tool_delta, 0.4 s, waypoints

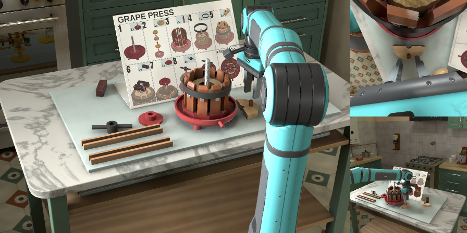R 235 834 1529, 0 100 0, -49 0 87, 33. Camera 914, 0 52 86, 100 -1 0

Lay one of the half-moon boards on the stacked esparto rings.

R500499533
